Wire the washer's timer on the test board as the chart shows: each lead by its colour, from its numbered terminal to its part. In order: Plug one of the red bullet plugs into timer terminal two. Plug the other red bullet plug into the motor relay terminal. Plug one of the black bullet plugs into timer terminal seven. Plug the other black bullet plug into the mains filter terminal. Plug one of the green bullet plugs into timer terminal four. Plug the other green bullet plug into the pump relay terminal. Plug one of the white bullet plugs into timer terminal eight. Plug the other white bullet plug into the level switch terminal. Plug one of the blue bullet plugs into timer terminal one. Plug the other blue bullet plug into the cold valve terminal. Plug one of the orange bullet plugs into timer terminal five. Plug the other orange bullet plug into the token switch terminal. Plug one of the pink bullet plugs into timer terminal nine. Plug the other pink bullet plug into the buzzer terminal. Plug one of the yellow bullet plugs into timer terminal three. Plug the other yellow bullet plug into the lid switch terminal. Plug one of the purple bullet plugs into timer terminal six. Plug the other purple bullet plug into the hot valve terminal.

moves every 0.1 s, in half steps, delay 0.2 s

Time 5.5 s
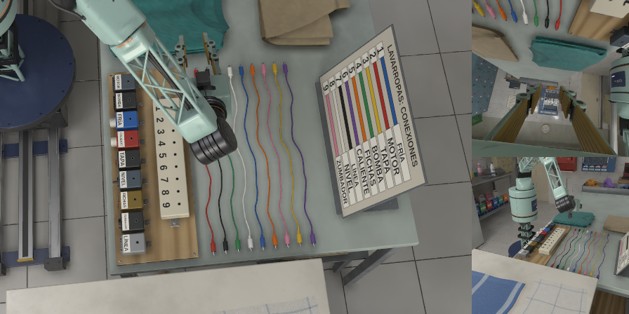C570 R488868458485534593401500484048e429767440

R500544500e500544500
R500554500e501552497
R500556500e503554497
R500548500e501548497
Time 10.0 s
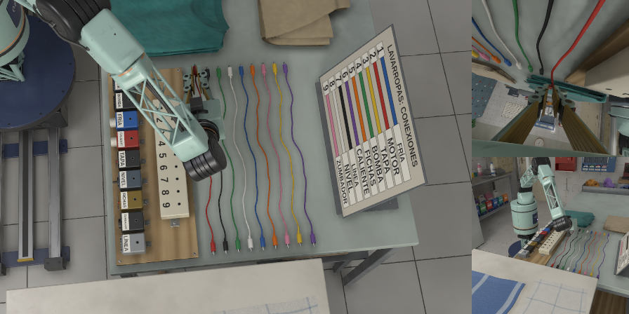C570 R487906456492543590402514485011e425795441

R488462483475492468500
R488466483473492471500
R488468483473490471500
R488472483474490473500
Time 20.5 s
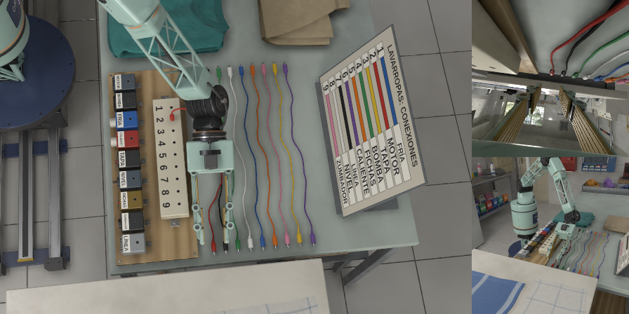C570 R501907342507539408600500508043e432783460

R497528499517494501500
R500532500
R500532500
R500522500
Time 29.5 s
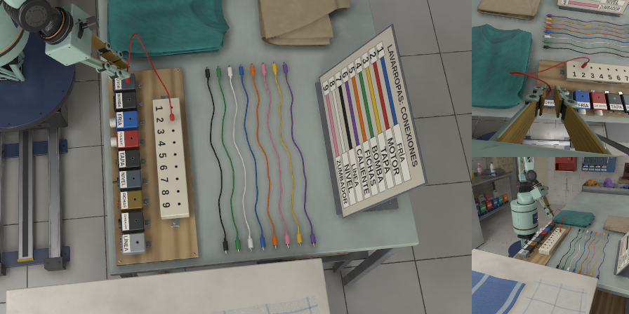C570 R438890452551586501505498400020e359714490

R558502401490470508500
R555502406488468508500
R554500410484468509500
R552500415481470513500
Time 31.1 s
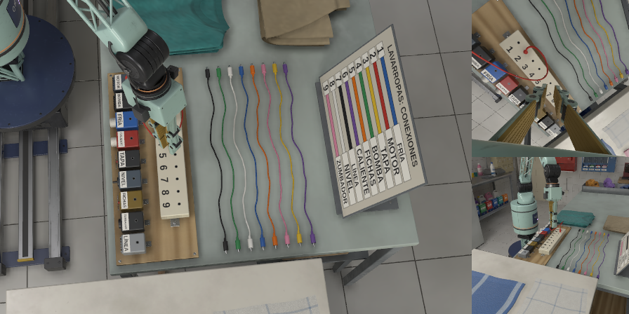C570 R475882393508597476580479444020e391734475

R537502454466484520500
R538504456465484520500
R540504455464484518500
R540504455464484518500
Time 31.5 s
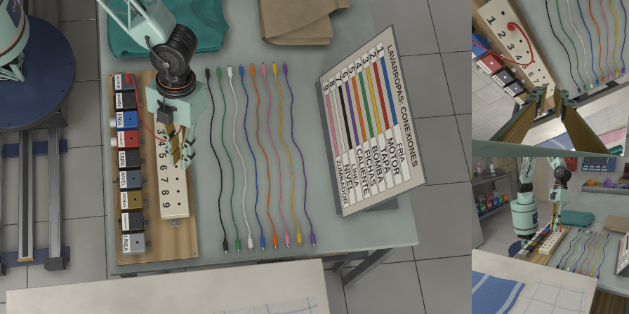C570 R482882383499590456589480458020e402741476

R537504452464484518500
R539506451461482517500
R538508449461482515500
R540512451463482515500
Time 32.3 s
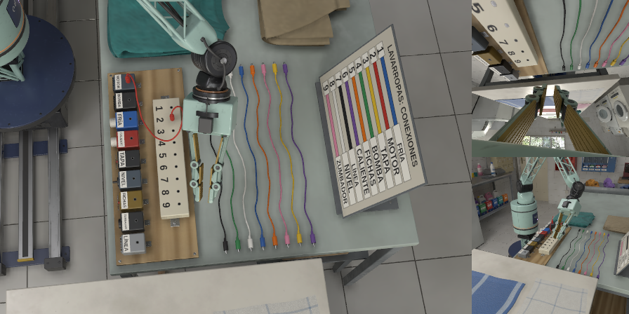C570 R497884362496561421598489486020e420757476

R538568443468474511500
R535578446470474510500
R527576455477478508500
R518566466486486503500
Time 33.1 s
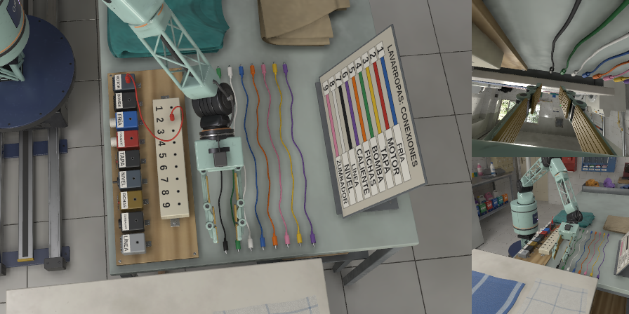C570 R510905343511533406599500512048e436786462

R500504500
hold
R499510498502500499472
R497528497503504501500
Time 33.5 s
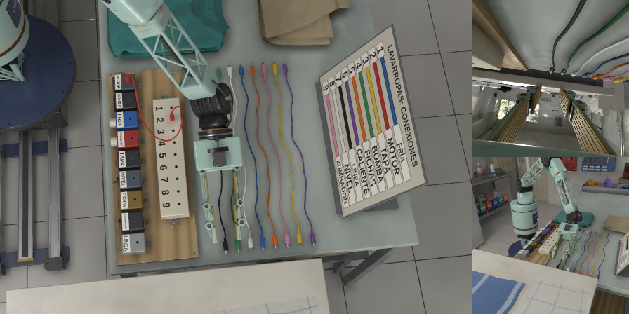C570 R510905344512534407599500512048e435786462

R496542495501506502500
R499546498
R498536501
R501528502
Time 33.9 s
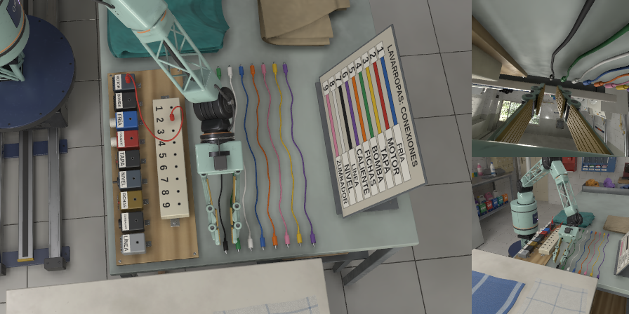C570 R509912343509535407600500509020e438792461

R500520500
R500510500
hold
R500502500
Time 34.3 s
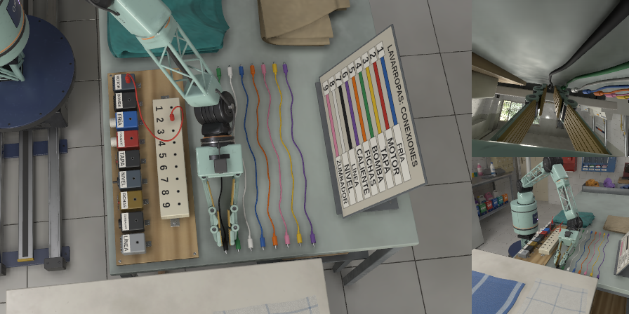C570 R509917343509534406600500510020e439795460

R500502500502500499480
hold
hold
hold
hold
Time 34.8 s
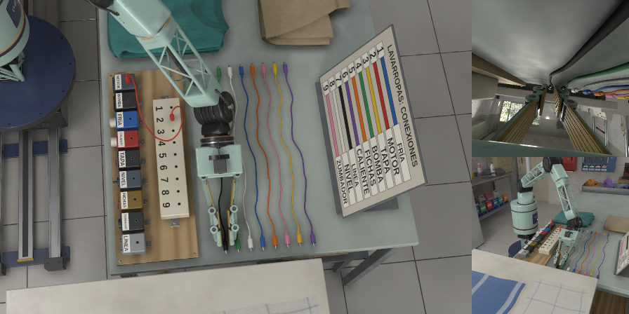C570 R509917343509535407600500510013e439795460

hold
R500498500
R499474504503504497500
R496446508506510494500
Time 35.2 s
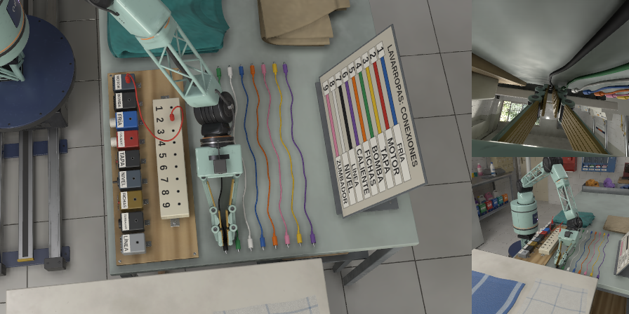C570 R509917343509535407600500510011e439795460

R492430515511520488500
R490436520518526484500
R489444523520528483500
R486452522521528482500
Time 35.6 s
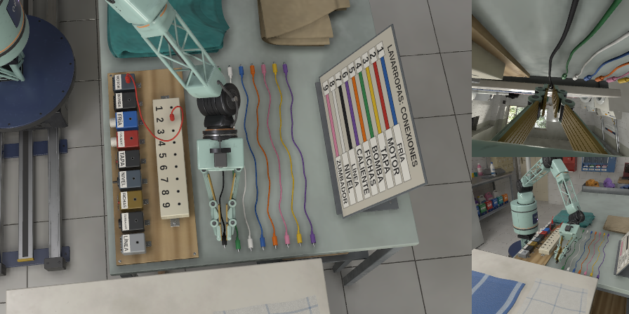C570 R508905346502540409600491498011e436785465

R486458522523526480500
R484462522523524480500
R482466523525524479500
R482470521525524479500
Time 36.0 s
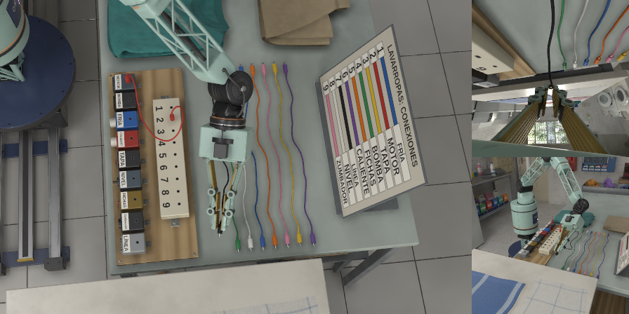C570 R505897350493552415596480480011e433778467

R481472519527522480500
R479476520527520480500
R479478518527520478500
R479480520527520478500
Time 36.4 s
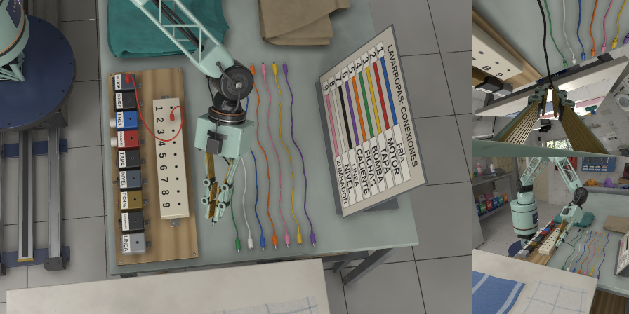C570 R501890355489569428586471459011e426768468

R477482518528520478500
R477484518529520480500
R475484519528520478500
R475488519528520478500
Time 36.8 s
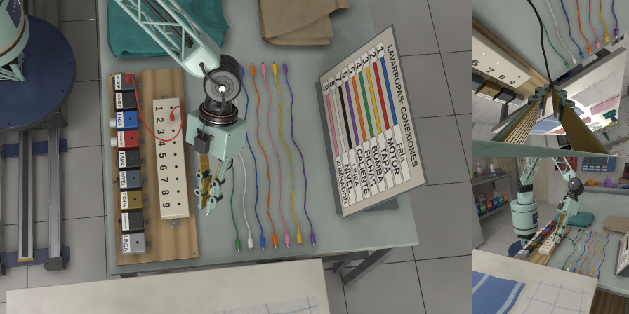C570 R497886359492582443574467442011e418760466

R474488517528518478500
R474490517528518478500
R470492518528518478500
R469492521528518478500
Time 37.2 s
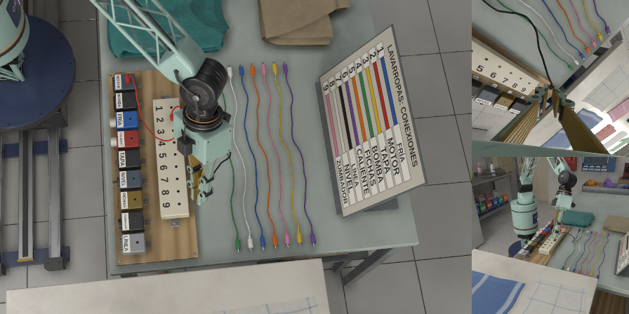C570 R492883363500591459560468427011e409754463

R469494521528518478500
R469494521528520478500
R468498523528520478500
R468500523528520478500
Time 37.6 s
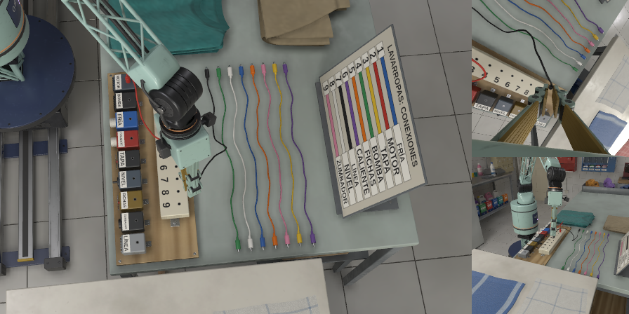C570 R486881368510596476544474414011e399748460

R466500526529520480500
R466506526529520480500
R464510531530522482500
R462516532528522482500
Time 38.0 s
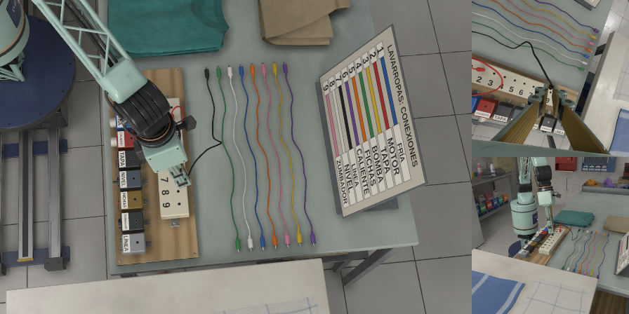C570 R480882374523597491527485405011e389743457

R467530528525518485500
R473538522520514489500
R485530513513510494500
R493514504
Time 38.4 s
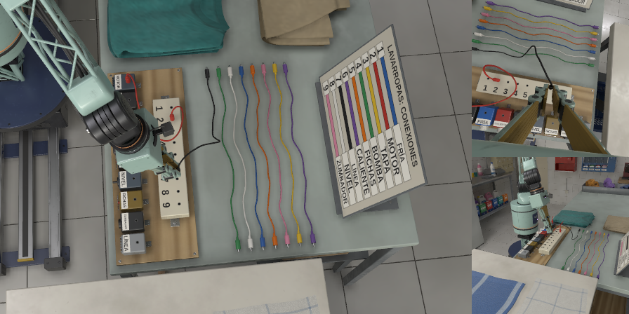C570 R473887379533594502512498401011e383742454

hold
hold
hold
hold
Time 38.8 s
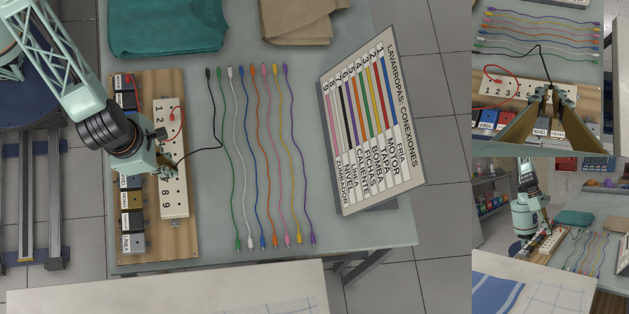C570 R473888380534594504510500401011e382742453

hold
hold
R499522503
R499542504
R501552504
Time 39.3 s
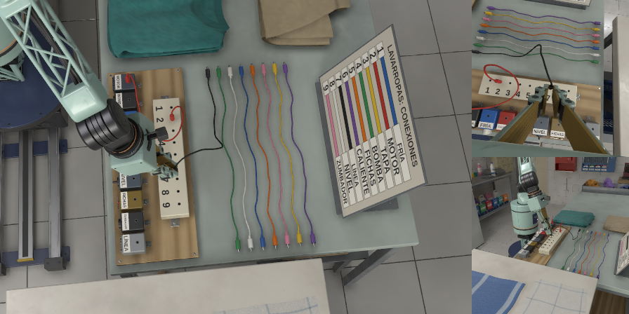C570 R473888380534594504510500401011e383743452

R499540503
R500528500500500500500
R500524500
R500520500
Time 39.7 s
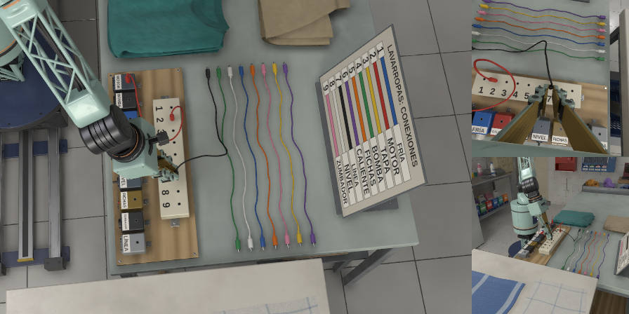C570 R473898381534594504510500401011e385746449

R500518500
R500516500
R500518500
R500522500
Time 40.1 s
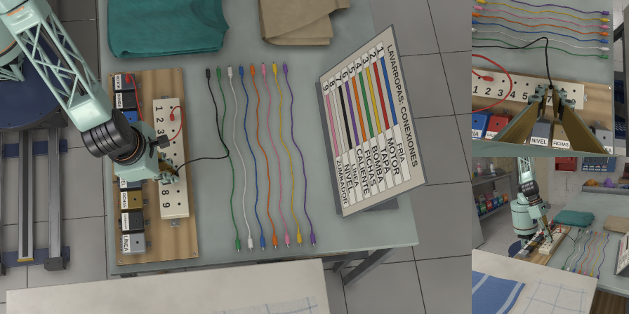C570 R473901381534594504511500401011e386748448

R498524501
R499524503
hold
R499508503
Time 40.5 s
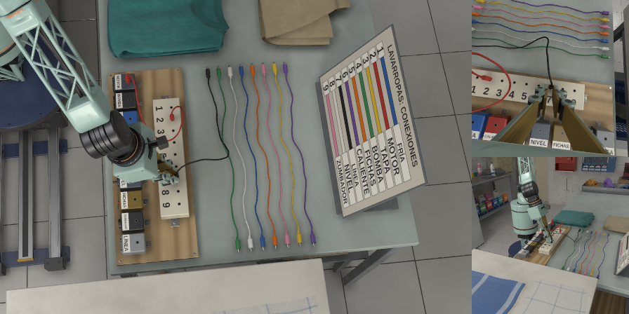C570 R473903380535593504511500401011e386748447

R499502503
R499500503
hold
hold
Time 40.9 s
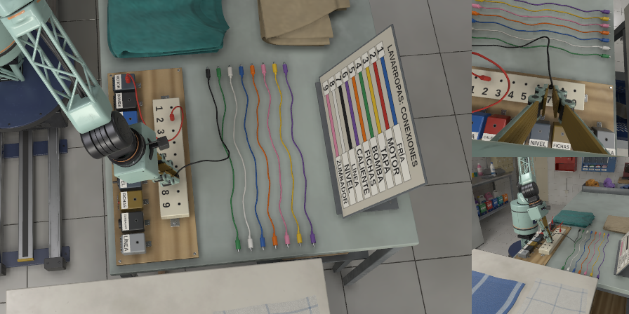C570 R473903380534594504510500401011e387749448

R499500503501500502510
R499500503501500502509
hold
hold
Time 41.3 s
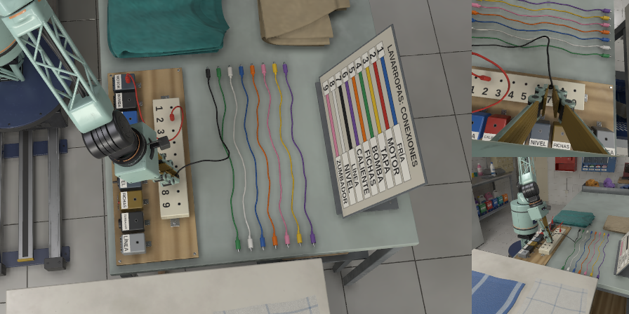C570 R473903380534594504510500401013e387749448

hold
hold
R502482499
R509452501
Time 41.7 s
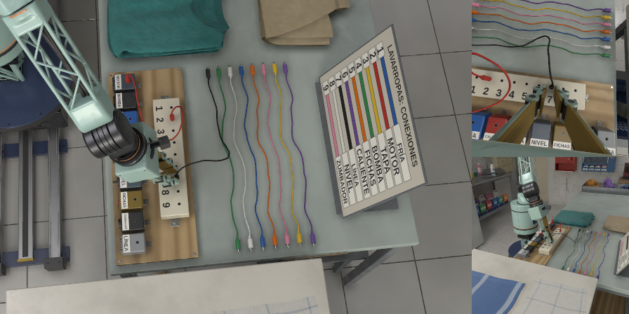C570 R473903381534594504510500401021e387749448

R511422503504504499500
R509406501508512497500
R505410509514520497500
R506420525521524499500
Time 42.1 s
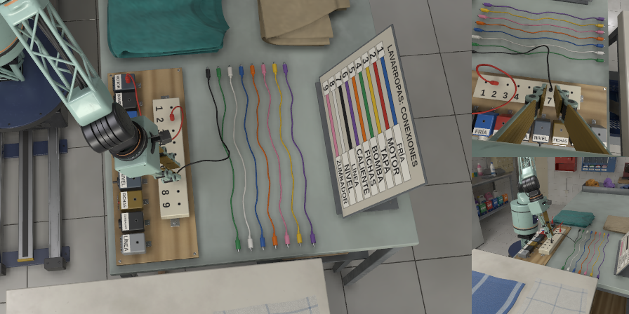C570 R474890381535594505506503400021e383743452

R510448541528526501500
R511472558531524504500
R513488565532522506500
R514496567533520510500
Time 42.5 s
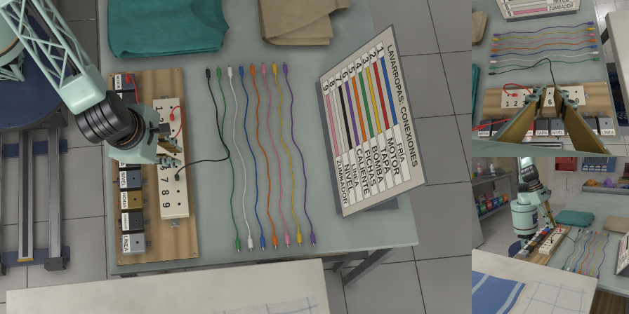C570 R476877389535593514488519403021e381739456

R513498563534520512500
R515500563534520512500
R514500561534520512500
R511500558532520515500
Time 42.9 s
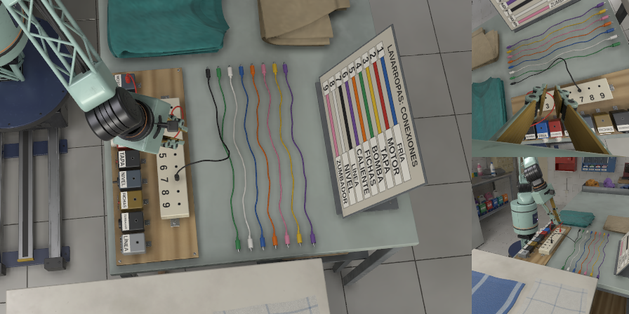C570 R479876402532591528471537412021e384741456

R513502557532520515500
R515500556533518516500
R514500554531518517500
R514500554530516520500
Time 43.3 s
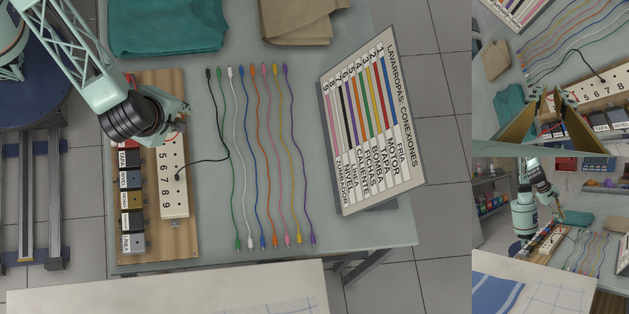C570 R481875414528586542454551427021e389745454

R514498554530516520500
R513500552530516521500
R511500553530516521500
R515502552529514524500
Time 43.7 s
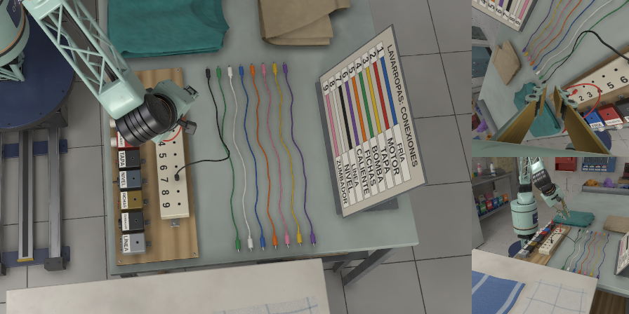C570 R484875425522580556438555445021e395750453

R515504552529512524500
R515508552528510527500
R515514550528510527500
R516520547526510527500
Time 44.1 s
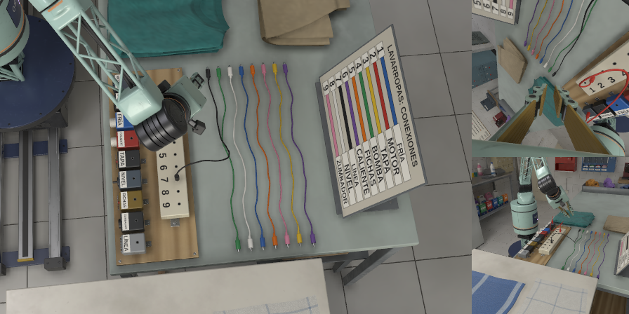C570 R487875436514572568423551462021e402758451

R515526546527508529500
R515532544525508530500
R513538540525506530500
R513540538523506530500
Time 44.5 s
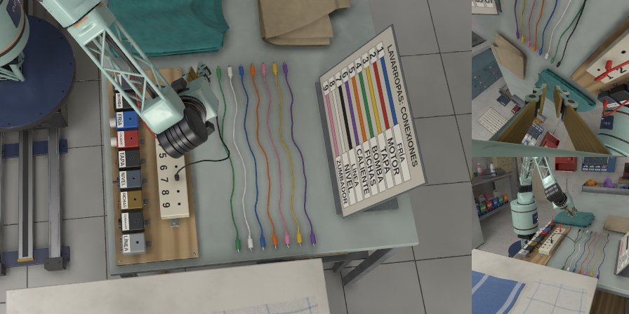C570 R490879444506563578413541474021e409766448

R515550533523506532500
R513556532522504533500
R511562528521504531528
R512566530521502531500
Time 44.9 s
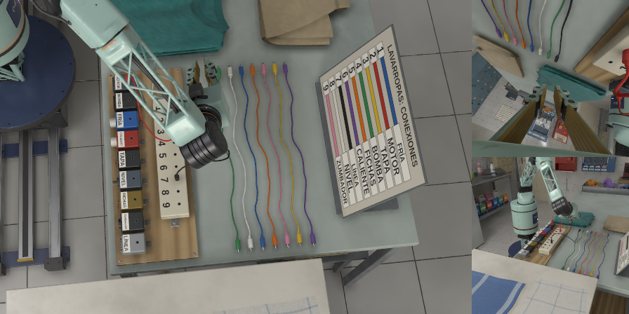C570 R493888452496550586404523482021e419781445

R511566528518502530500
R511564526514500523500
R504544520509500514500
hold
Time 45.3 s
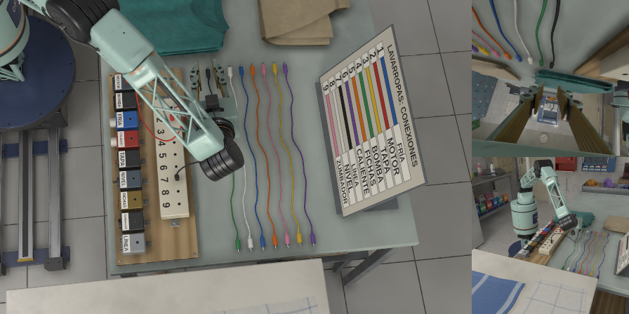C570 R496903458486536592401502485049e432806442

hold
hold
R500502500
hold
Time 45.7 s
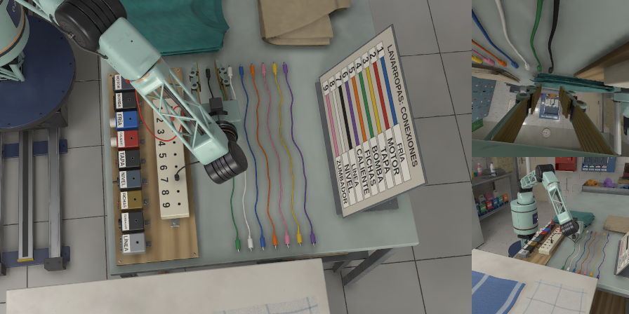C570 R496906459486534593401499485049e433809441

R500504500500502500472
R504518501499504498500
R508534499499508498500
R506540500
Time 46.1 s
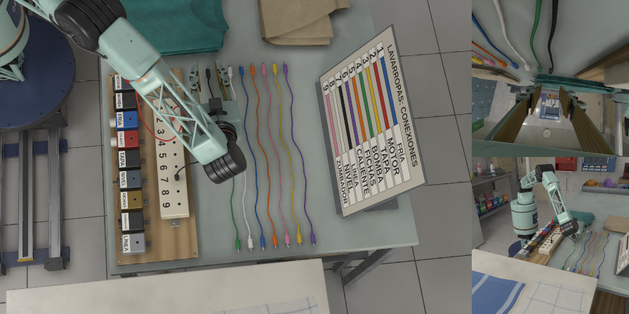C570 R496906459487534593401499486048e433809441

R502538499
R503530501
R502522499
R500514500
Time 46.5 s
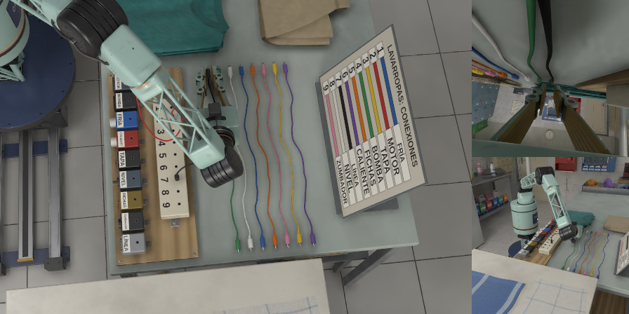C570 R497914459489533594401500489021e433813440

R500510500
hold
hold
R500500500498500501480
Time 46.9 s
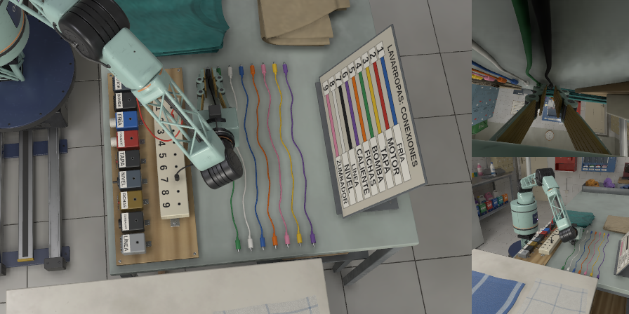C570 R497917459490534594401500489021e434816439

hold
hold
hold
hold
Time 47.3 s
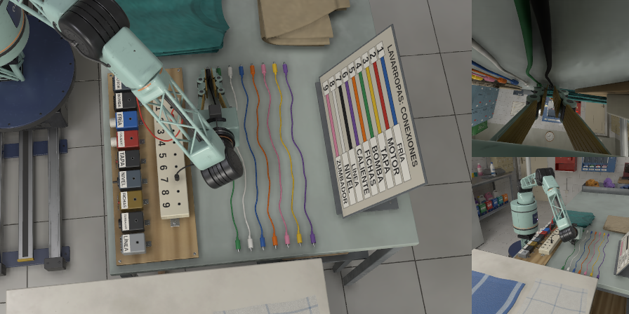C570 R497917459490534593401500489012e434815439

hold
R499494498499500498500
R497470491498500494500
R492442482497500491500
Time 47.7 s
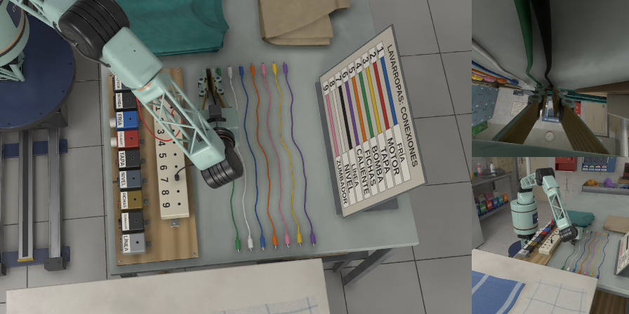C570 R497917459490534593401500489012e434815439

R482426460491500480500
R474424441487500473500
R470428430483500468500
R472436434483498468500
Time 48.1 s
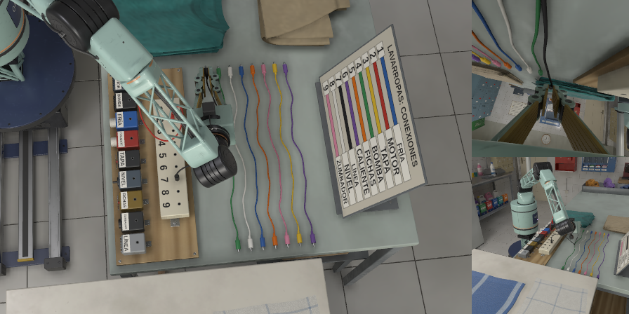C570 R494903452495540591401513489012e426800438

R472442436481496468500
R473448437481494468500
R473452437481492468500
R473458437479492469500
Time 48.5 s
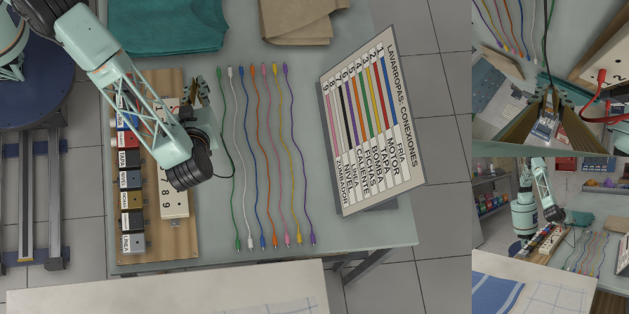C570 R489892440504550586406532486012e416787437

R473462437477492470500
R473466437478492472500
R474472435478490472500
R475478437476488472500
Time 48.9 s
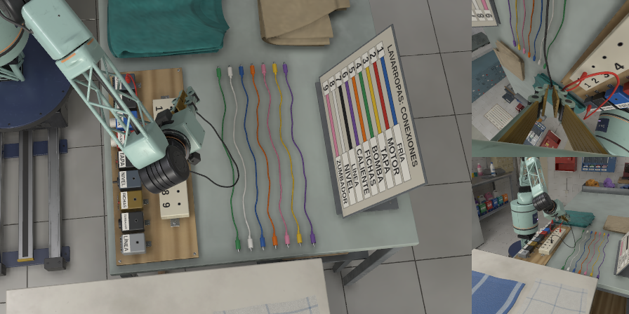C570 R482883425514562577418551473012e403772436

R472482436474488473500
R472486436475488475500
R474488435475486477500
R475490437475484477500
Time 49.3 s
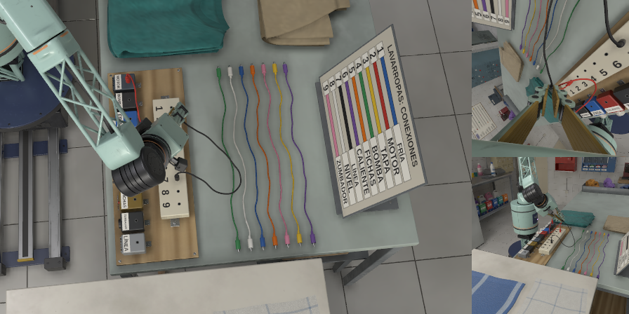C570 R476879411521571568433561457012e394764436

R475490437473484477500
R474490435472484478500
R475490439472482480500
R475490437471482482500
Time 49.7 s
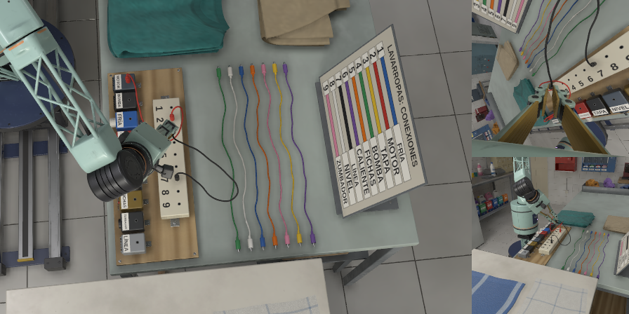C570 R471877398526578557450562439012e387759436

R475490437471482482500
R477492436471480482500
R475492437472480484500
R474490435472480484500
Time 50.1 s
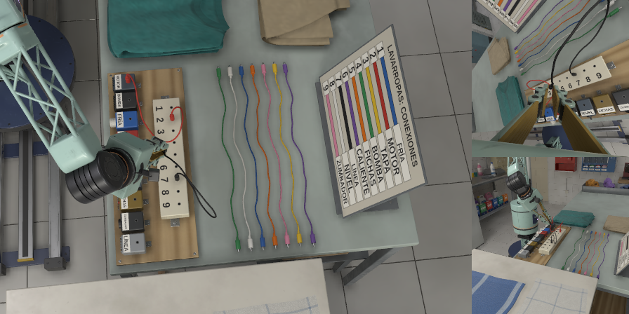C570 R465875384530584545468554422012e381755436

R476490434470480487500
R475492432470480487500
R475494430469478489500
R474492429469478489500
